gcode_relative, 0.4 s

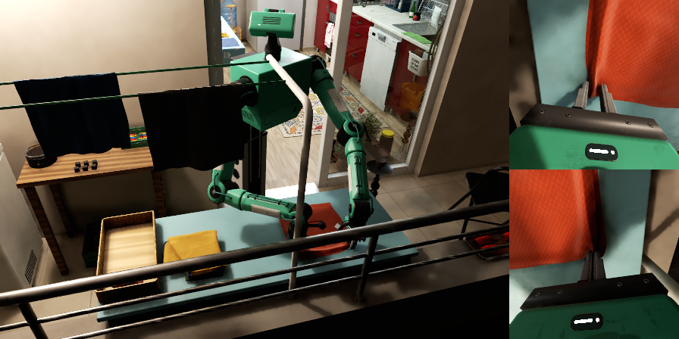R 561 -301 829, 0 0 -100, 90 -43 0, 1. L 667 -80 813, -6 3 -100, -90 43 7, 22. Base. Camera 1280 -1139 2013, -62 53 -58, 64 77 1

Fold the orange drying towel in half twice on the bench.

T1 G91 G1 X0.0 Y0.0 Z0.0 A0.0 B0.0 C0.0 S0.4
T2 G91 G1 X-2.0 Y0.5 Z1.0 A0.6 B0.2 C-0.1 S16.1
